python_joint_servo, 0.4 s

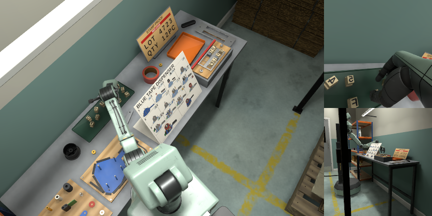R joints 16 35 79 -11 -76 13, 764 -224 926, 1 -5 -100, 86 -52 3, 14, tips 19 33 148, 20 80 150, 8 53 90, -13 48 79. Torso joints 651. Base. Camera -93 104 2296, 39 -31 -87, -65 -76 -2
arm.servo_j([0.283, 0.603, 1.373, -0.199, -1.323, 0.230])
arm.gripper.move(0.014)
arm.move_thumb(0.019, 0.033, 0.148)
arm.move_index(0.020, 0.080, 0.150)
arm.move_middle(0.008, 0.053, 0.090)
arm.move_ring(-0.013, 0.048, 0.079)
torso.move(0.651)
base.move(0.000, 0.000, 0.000)

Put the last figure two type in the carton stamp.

arm.servo_j([0.272, 0.685, 1.252, -0.479, -1.456, 0.808])
arm.gripper.move(0.015)
arm.move_index(0.020, 0.079, 0.150)
arm.move_middle(0.008, 0.053, 0.089)
